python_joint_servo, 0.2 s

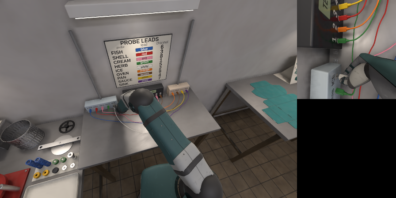R joints -38 61 85 -2 152, 622 445 892, 53 78 -32, 8 -42 -90, 0, tips 14 36 124, 16 57 126, 7 45 63. Torso joints 710. Base. Head 0 48. Camera 18 172 1661, 67 -1 -74, -1 -100 0
arm.servo_j([-0.665, 1.059, 1.478, -0.043, 2.645])
arm.gripper.move(0.000)
arm.move_thumb(0.014, 0.036, 0.124)
arm.move_index(0.016, 0.057, 0.126)
arm.move_middle(0.007, 0.045, 0.063)
torso.move(0.710)
base.move(0.000, 0.000, 0.000)
head.move(-0.009, 0.839)

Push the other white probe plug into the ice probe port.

arm.servo_j([-0.664, 1.063, 1.464, -0.037, 2.644])
arm.move_thumb(0.020, 0.069, 0.108)
arm.move_index(0.023, 0.022, 0.107)
head.move(-0.009, 0.837)
